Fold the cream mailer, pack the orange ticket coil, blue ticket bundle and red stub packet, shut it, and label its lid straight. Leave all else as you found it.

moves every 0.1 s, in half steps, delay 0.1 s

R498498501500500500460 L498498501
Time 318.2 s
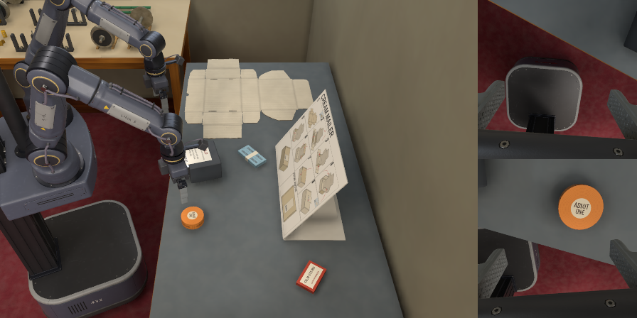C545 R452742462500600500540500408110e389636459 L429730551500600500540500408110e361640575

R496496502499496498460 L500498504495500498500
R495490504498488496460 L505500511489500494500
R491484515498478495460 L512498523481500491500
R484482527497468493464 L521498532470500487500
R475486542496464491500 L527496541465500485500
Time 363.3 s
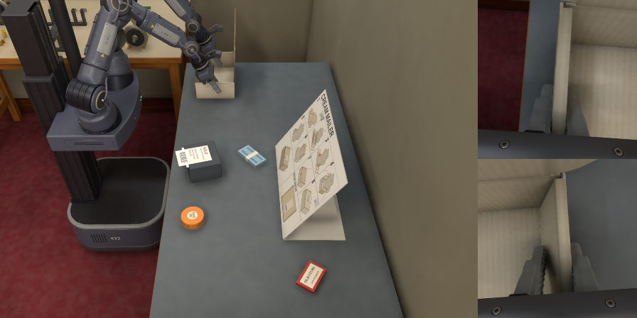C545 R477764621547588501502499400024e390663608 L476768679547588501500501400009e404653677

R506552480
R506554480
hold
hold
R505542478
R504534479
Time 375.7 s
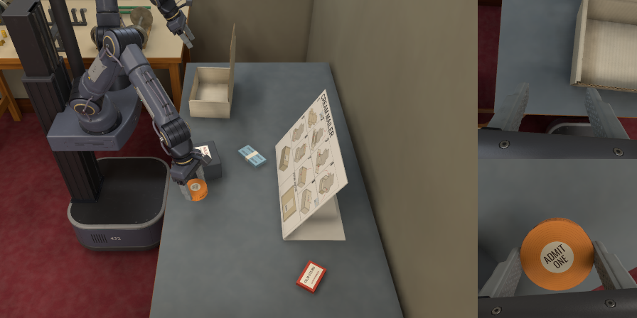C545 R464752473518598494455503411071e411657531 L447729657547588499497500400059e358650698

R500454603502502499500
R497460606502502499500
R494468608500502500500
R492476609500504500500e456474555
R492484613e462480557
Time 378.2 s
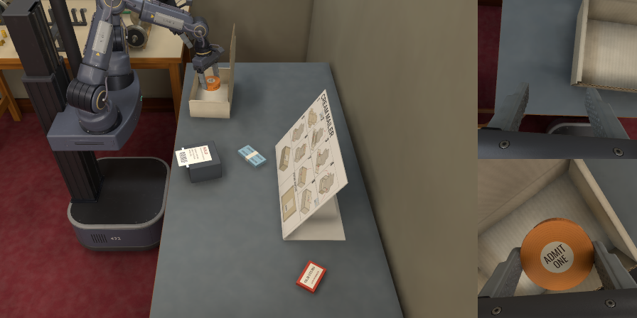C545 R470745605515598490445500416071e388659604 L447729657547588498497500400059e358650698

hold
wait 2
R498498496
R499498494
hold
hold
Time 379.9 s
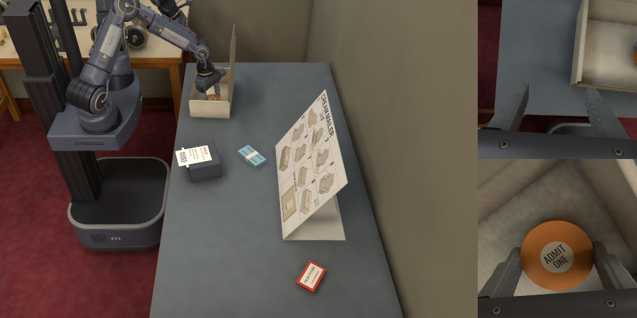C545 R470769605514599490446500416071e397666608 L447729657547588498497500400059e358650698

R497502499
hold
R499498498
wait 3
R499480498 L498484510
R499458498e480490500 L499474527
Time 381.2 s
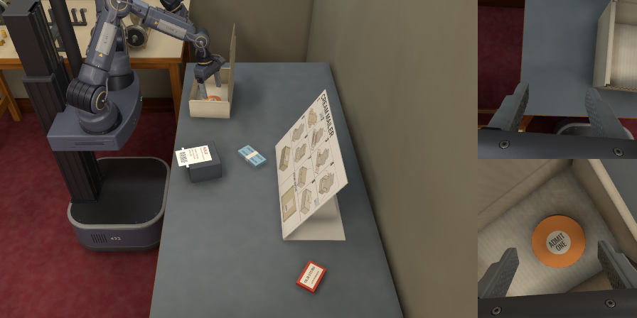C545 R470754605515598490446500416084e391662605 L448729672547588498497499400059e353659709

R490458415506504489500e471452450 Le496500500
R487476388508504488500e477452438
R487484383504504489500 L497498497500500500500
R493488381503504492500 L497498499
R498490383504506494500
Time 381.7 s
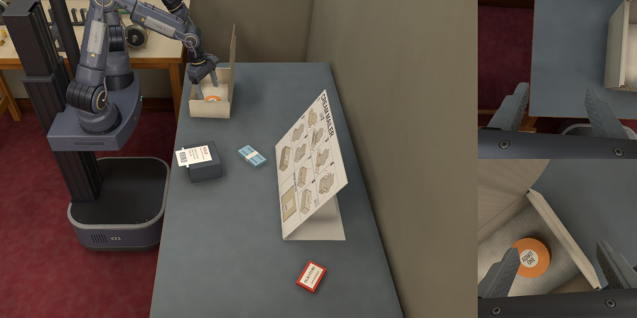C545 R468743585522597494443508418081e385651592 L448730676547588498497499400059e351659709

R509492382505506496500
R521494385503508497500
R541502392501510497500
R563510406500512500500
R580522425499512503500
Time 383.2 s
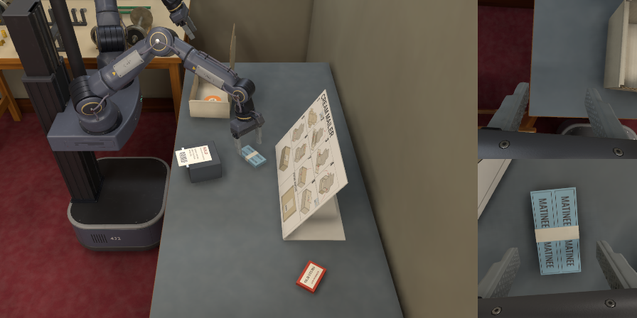C545 R507764530511598486423500437081e434679568 L448730676547588498497499400059e351660710

hold
hold
R498498501
L499498498
R497498503 L498496496
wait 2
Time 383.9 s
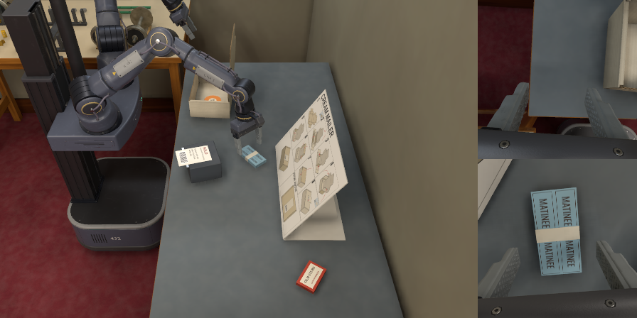C545 R508764531511598486422500437081e434679569 L448729675547588498497499400059e351660710

hold
R500506496500500500492
R503514492
R507524486
R508528483503500501500
R506528484
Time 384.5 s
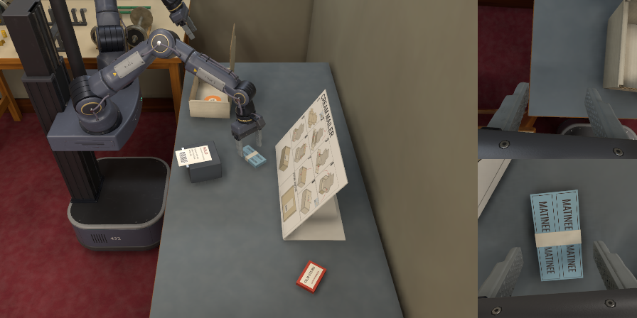C545 R509767530511598486423500437073e435681568 L448729675547588498497499400059e351660710

R504520489
R502508495
hold
hold
R497498499500500500474
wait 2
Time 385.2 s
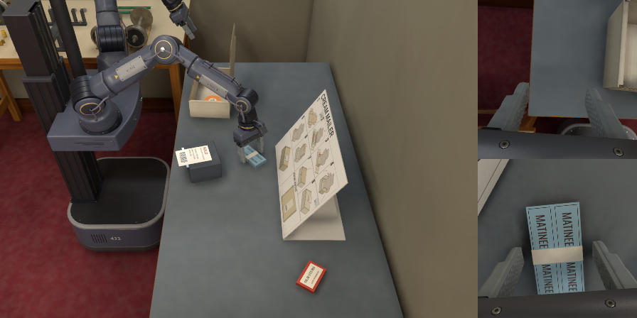C545 R510772527511599487422500437073e438684565 L448729675547588498497499400059e351660710

hold
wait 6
R499500498
hold
hold
R493486503501492497500
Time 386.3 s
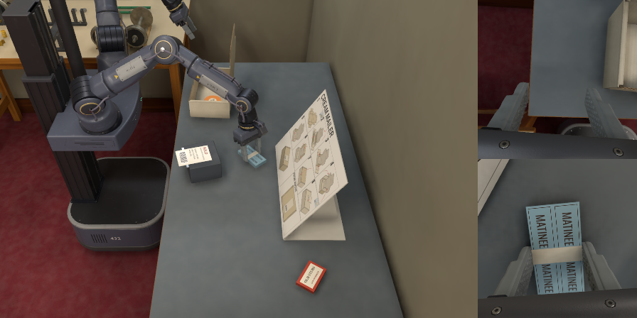C545 R510772527511599487423500437050e438684565 L448729675547588498497499400059e351660710

R485470511503484497500
R465452529505474498500e462442513
R443446545505468498500
R425446553505466498500
R414452554504466498500
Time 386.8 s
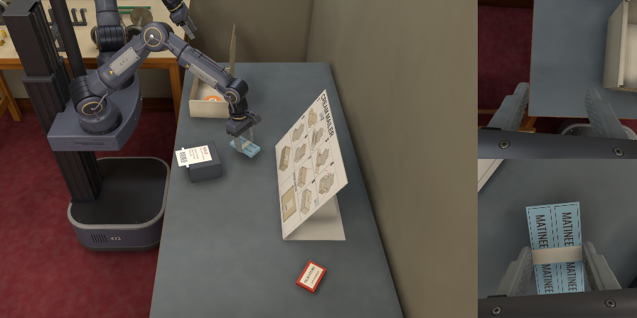C545 R502762534515599493436504423050e430673567 L448729675547588498497499400059e351660710

R409456552504466498500
R407458551503468497500
R407460551501468497500
R411462555501466497500
R419464565499464498500e413454497
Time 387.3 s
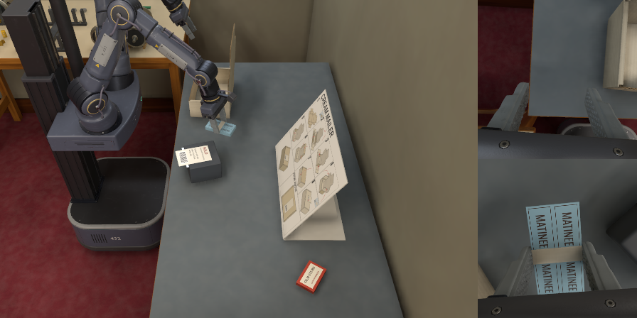C545 R479752548519598500462507408050e408652567 L448729675547588498497499400059e351659709

R431468575499464498500e422466502
R442472592497464499500e434476510
R459476599497466499500e449484514
R475482605498468501500e468494525
R488486606500470500500e482502534
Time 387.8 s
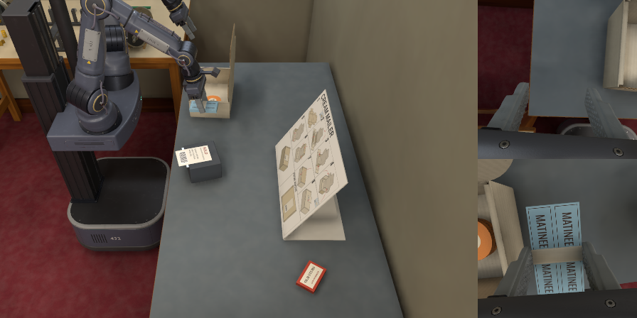C545 R464745570520598504492506400050e388643568 L448729676547588498497499400059e351659709

R498490608499472498500
R504492612497474499500
R510496610497476499500
R514498610498476501500
R516500609498476501500
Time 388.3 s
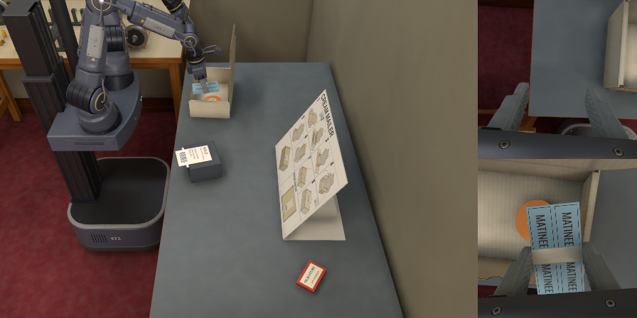C545 R465743598519598507516504401050e387646579 L448729676547588498497499400059e351659709

R518504608497474499500
R519508606497472499500e525536557
R518510599496470500500
R513510569496474502500
R506510539498478501500
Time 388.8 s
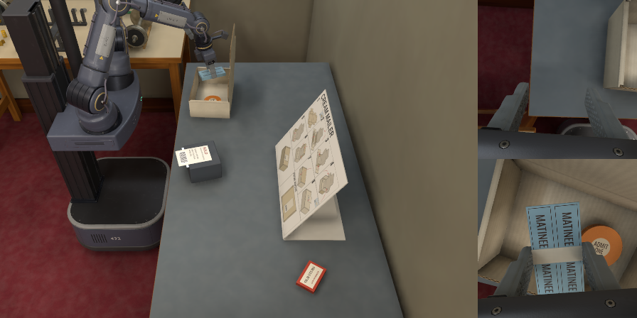C545 R470745625517598507539500408050e393654593 L448729676547588498497499400059e351660709

R502504510500488500500
R500500500
hold
hold
R502518495
R506542493500502500500
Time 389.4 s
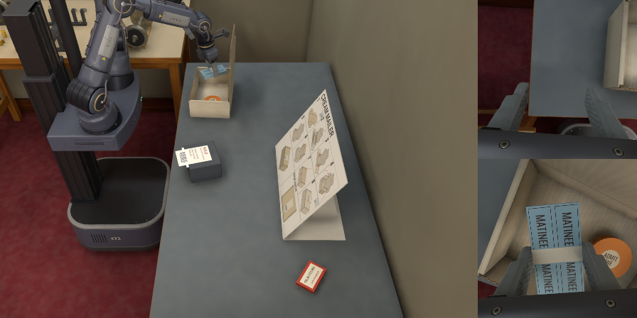C545 R471746628516598508546500411050e396656594 L448729676547588498497499400059e351659709

R504572494
R501586497
R497584497
R497566499
R499542498
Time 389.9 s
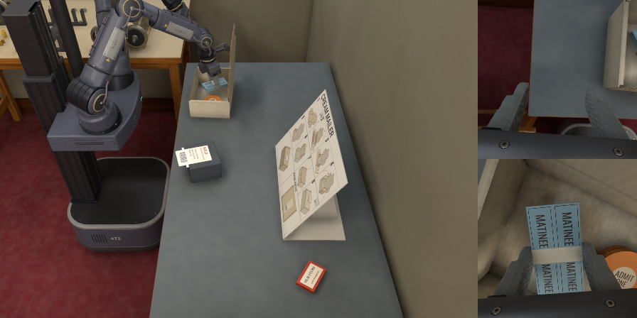C545 R472764627515599507545500411050e402662598 L448729676547588498497499400059e351660709

R499526498500500500513
R499512498
hold
hold
hold
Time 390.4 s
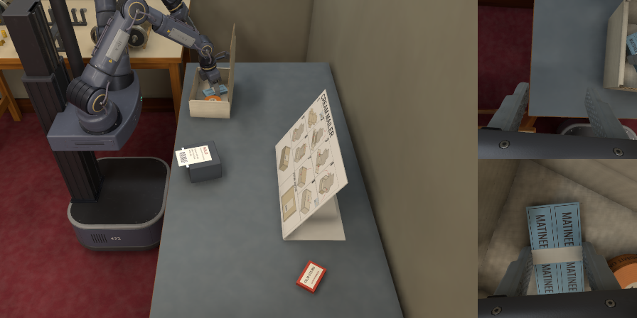C545 R472771627515599507545500411050e405665600 L448729676547588498497499400059e351660709

hold
hold
hold
R497478499 L497480497
R497456497e480482496 L490464493
R499432498502502499500e474474490 L470460483
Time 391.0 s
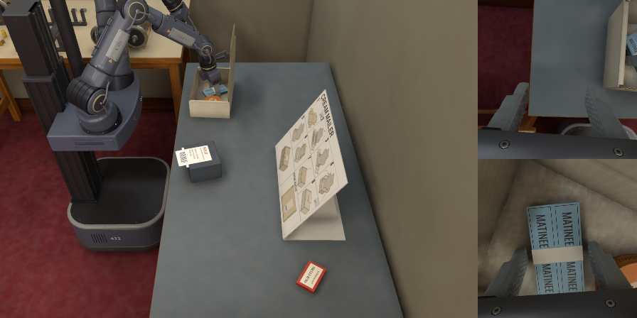C545 R472770627515599507545500411063e404665600 L448728675547588498497499400059e351660710

R499422498 L448470471
R498416496 L445484470
R496416491499500498521 L454494475
R490428458500502496500 L474500485
R486444421499504492500
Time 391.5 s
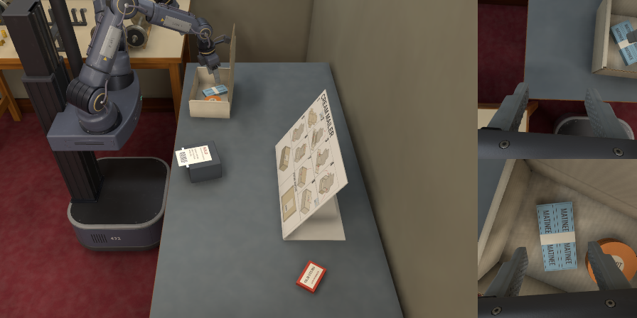C545 R472750626516598508544500410063e397657595 L438722670547588498497499400059e345665714

R487460392499504492500
R489472387499502494500e471462436 L498498496
R493478382e480470436
R497478381499502498500
R505476379499502498500
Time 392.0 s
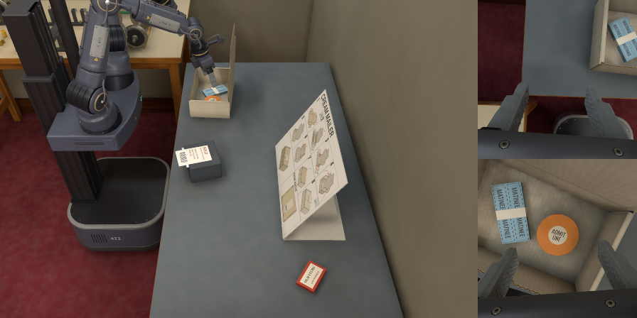C545 R469741605522597507542497409084e389647580 L437722669547588498497499400059e344666714

R512474385
R518470384
R523470385499500503500
R526474387500498504500
R525480390501496506500e529506461
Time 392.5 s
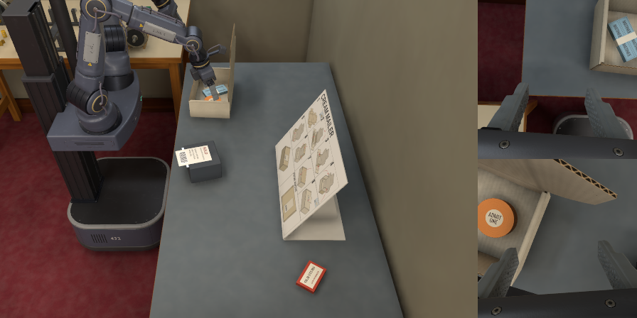C545 R472735575523597507541497409084e389643562 L437722669547588498497499400059e344666714

R517486407501496508500
R506492434501496508500
R500494465
R498496486
hold
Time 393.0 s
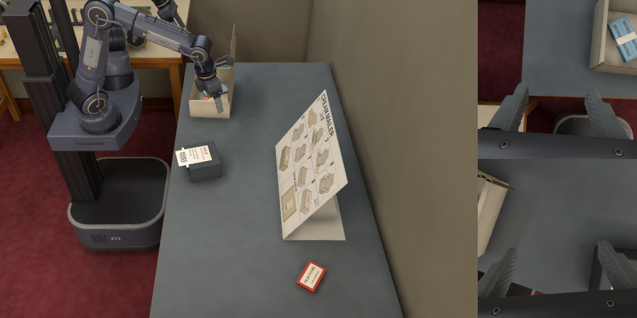C545 R477731552516598509544501410084e395644554 L437722669547588498497499400059e344666714

hold
B500498500
B502493500
B505484500
B507476500
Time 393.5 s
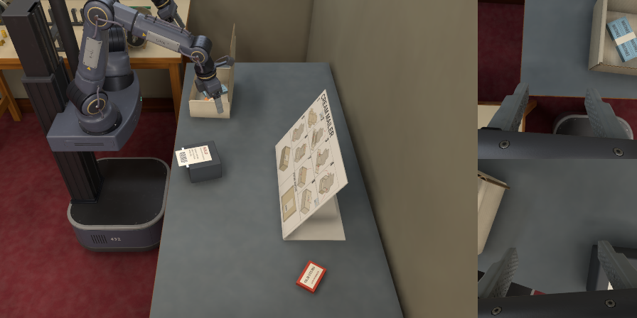C545 R477730550516598508544500410084e395644553 L437722668547588498497499400059e345666713

B509467500
B511460500
B514452500
B516446500
B517441500
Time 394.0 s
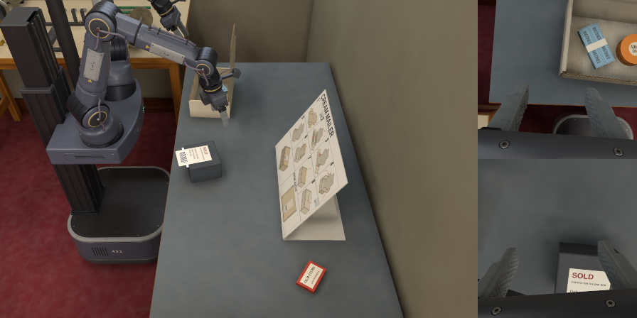C545 R483731531516598508544500410084e400644536 L443722648547588498497499400059e350665696

B518436500
B519434499
B520429500
B521428500
B521426500
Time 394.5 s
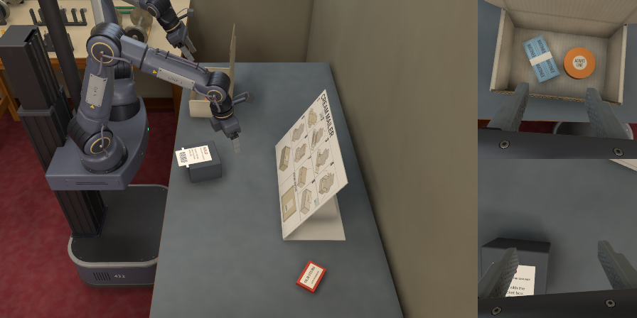C545 R493731497516598508544500410084e410644504 L453722615547588498497499400059e360665664

B521427499
B520430500
B519434500
B519436500
B517440500
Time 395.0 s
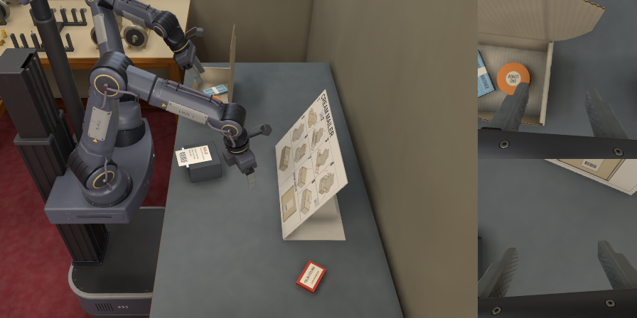C545 R504731461516598508544500410084e421644467 L464722579547588498497499400059e371666627

B515446500
B514451500
B512458499
L498500501 B510467500
B507475500
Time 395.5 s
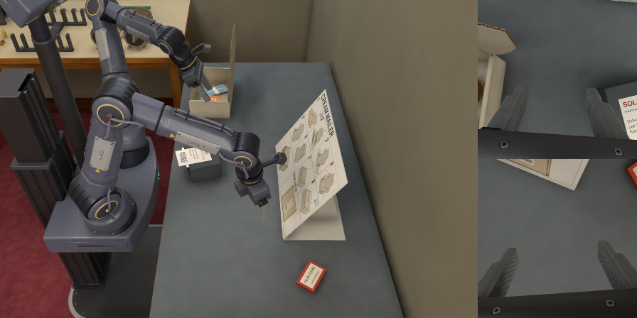C545 R512731435516598509544501410084e429644440 L472722553547588498497500400059e379666600

B505483500
B502492500
hold
hold
hold
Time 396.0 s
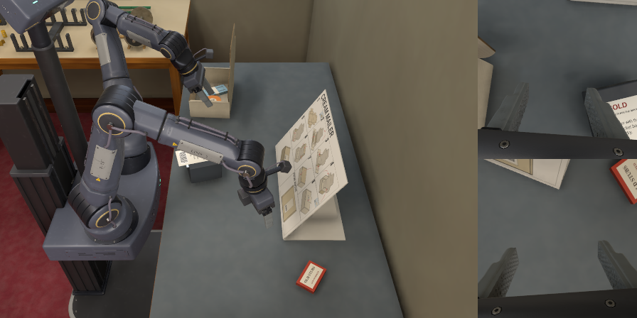C545 R513731430516598508544500410084e431644432 L473722548547588498497499400059e381666593

hold
R514512487503492497500
R530524474504484494500
R552540455507478492500
R567548444509474491500
